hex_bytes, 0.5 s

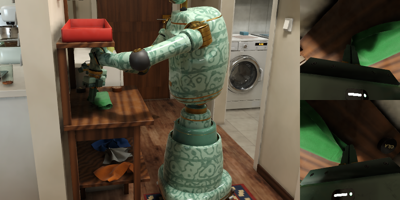R -310 496 1695, -17 98 -5, -85 -12 52, 2. L -290 495 1503, -17 98 -3, 60 12 79, 2. Base. Camera 1324, 0 31 95, 100 0 0

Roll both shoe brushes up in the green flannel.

81B822875902720805FC18197EE887707713806FFF800800800
